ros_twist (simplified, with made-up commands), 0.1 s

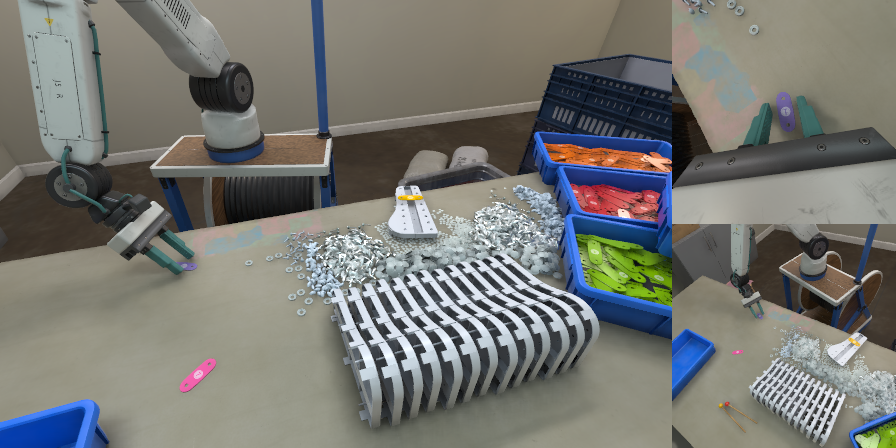R 692 -27 16, 7 60 -80, 99 -12 0, 35. Camera 1178 322 481, -80 -4 -60, -3 100 -3

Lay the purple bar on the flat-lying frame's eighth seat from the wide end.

twist: {linear: {x: 0.000, y: 0.000, z: 0.000}, angular: {x: -0.03, y: -0.02, z: 0.00}}
gripper: {position: 0.000}
